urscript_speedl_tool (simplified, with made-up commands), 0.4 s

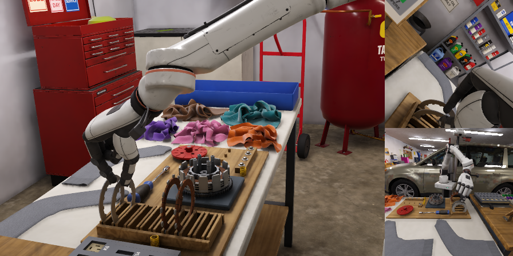R -174 372 843, 0 96 29, -93 -10 35, 0, tips 22 51 177, 23 81 178, 9 62 106, -14 57 94, -30 56 85. Base. Camera 506, -1 30 95, 100 4 0

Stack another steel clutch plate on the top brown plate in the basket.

speedl(in_tool([0.005, -0.002, 0.018, -0.01, 0.00, 0.00]), a=5)
rq_move(255)
set_thumb([0.000, 0.000, 0.000])
set_index([0.000, 0.000, 0.000])
set_middle([0.000, 0.000, 0.000])
set_ring([0.000, 0.000, 0.000])
set_little([0.000, 0.000, 0.000])
set_base([0.000, 0.000, 0.000])
